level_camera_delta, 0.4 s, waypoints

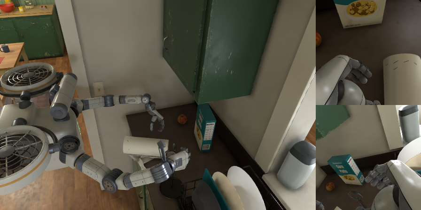R 86 808 718, -14 53 84, 99 0 16, 52, tips 15 14 124, 21 81 125, 4 80 125, -12 81 122, -28 83 109. L -6 1071 1146, -17 82 -55, -91 -34 -22, 46, tips 14 -17 126, 21 -81 126, 4 -74 125, -12 -85 122, -28 -105 102. Camera 2107, 0 60 80, 100 -1 0

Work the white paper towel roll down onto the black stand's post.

R503502499501499499501t500500500i500500500m500501500r500500500l500501500 L499504504502501501493t501499499i500511499m500508500r500508500l500504502
